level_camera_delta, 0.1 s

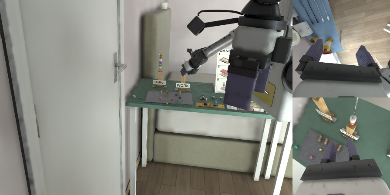R 254 452 1603, -32 70 64, 89 -1 46, 34. L 170 147 416, -6 100 -1, 57 4 82, 94. Camera 598, 1 36 93, 100 -2 0

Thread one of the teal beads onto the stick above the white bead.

R481519451496483498500 L500500500
